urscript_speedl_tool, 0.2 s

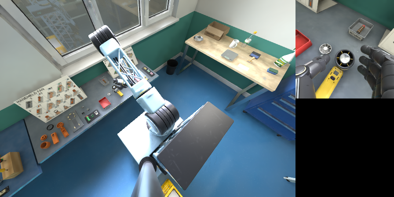R -381 945 669, -74 63 23, 23 -8 97, 75, tips 0 -50 176, 30 48 178, 0 48 178, -30 48 178. Camera 1025, 0 88 48, 100 0 0

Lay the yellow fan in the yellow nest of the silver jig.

speedl(in_tool([-0.035, -0.004, 0.065, 0.00, 0.00, 0.00]), a=5)
rq_move(127)
set_thumb([0.000, 0.000, 0.000])
set_index([0.000, 0.000, 0.000])
set_middle([0.000, 0.000, 0.000])
set_ring([0.000, 0.000, 0.000])
